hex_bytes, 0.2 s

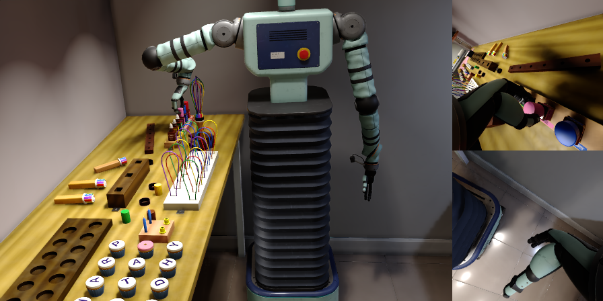R 552 1034 1955, -29 70 -65, 32 72 62, 81, tips 13 -10 103, 18 89 104, 3 90 105. L -253 666 2182, 10 98 16, 49 -19 85, 19, tips 11 -22 105, 20 -53 105, 5 -54 105. Base. Camera 1588, -2 37 93, 100 6 0

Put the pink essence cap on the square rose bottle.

8008008008008008000008008008008008008008008008007FE8047F57F781B78CF057F189082680F7B88137F57BF814800800800
